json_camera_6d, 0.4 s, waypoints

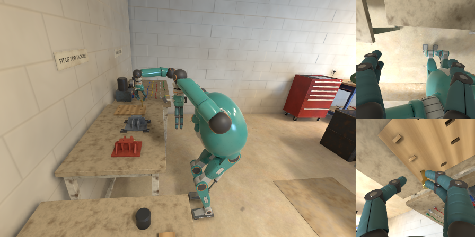R -334 -179 1500, 0 80 61, -90 -27 36, 36, tips 0 -27 145, 12 26 146, -12 26 146. L -4 8 905, -5 90 43, -10 -43 90, 126, tips 0 75 145, 12 -74 147, -12 -74 147. Base. Camera 619, 5 -90 -43
{"right": {"position": [-0.334, -0.179, 1.500], "rotation": [-0.445, 0.544, -0.712, -0.895, -0.268, 0.356], "gripper": 0.036, "thumb": [0.000, -0.027, 0.145], "index": [0.012, 0.026, 0.146], "middle": [-0.012, 0.026, 0.146]}, "left": {"position": [-0.004, 0.008, 0.905], "rotation": [-0.993, -0.002, -0.116, -0.104, -0.432, 0.896], "gripper": 0.126, "thumb": [0.000, 0.075, 0.145], "index": [0.012, -0.074, 0.147], "middle": [-0.012, -0.074, 0.147]}, "base": [0.000, 0.000, 0.000]}

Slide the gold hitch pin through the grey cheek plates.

{"right": {"position": [-0.338, -0.201, 1.558], "rotation": [-0.239, 0.617, -0.750, -0.971, -0.151, 0.185], "gripper": 0.036, "thumb": [0.000, -0.028, 0.146], "index": [0.012, 0.026, 0.146], "middle": [-0.012, 0.026, 0.146]}, "left": {"position": [-0.004, 0.008, 0.905], "rotation": [-0.993, -0.002, -0.116, -0.104, -0.432, 0.896], "gripper": 0.126, "thumb": [0.000, 0.075, 0.145], "index": [0.012, -0.074, 0.147], "middle": [-0.012, -0.074, 0.147]}, "base": [0.000, 0.000, 0.000]}
